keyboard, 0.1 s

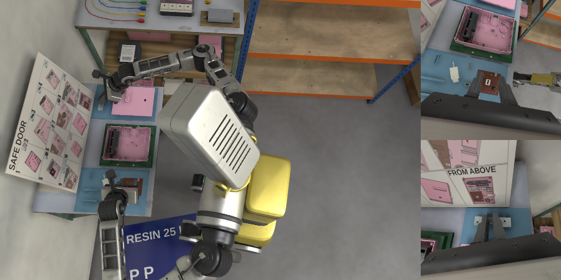R -411 1177 611, -66 74 -13, -19 0 98, 11. L -260 1129 257, 3 81 59, 100 0 -4, 34. Base. Camera 1204, 3 94 35, 100 -3 0

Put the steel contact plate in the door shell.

R> d2 r11 s3 x11
